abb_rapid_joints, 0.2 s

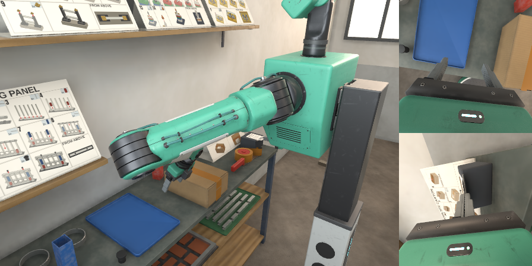R joints 44 70 -120 79 -79 -66 84, 466 -597 882, 98 3 -18, -18 0 -98, 0. L joints 65 67 -105 133 27 -67 87, 431 289 994, 44 3 -90, 5 -100 -1, 80. Torso joints 835. Base. Camera -259 976 1619, 58 -72 -39, -78 -63 1
T_ROB_R: MoveAbsJ [43.8,70.3,-120.3,78.8,-79.3,-65.8,84.0], vmax, fine, tool0;
T_ROB_R: g_MoveTo 0.2;
T_ROB_L: MoveAbsJ [64.9,67.0,-105.1,133.2,27.3,-67.1,87.0], vmax, fine, tool0;
T_ROB_L: g_MoveTo 79.9;
Set_torso [835.0];
Set_base [0.0,0.0,0.0];

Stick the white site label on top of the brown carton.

T_ROB_R: MoveAbsJ [43.8,70.3,-120.3,78.9,-79.2,-65.7,83.9], vmax, fine, tool0;
T_ROB_R: g_MoveTo 0.0;
Set_base [0.0,0.1,0.0];
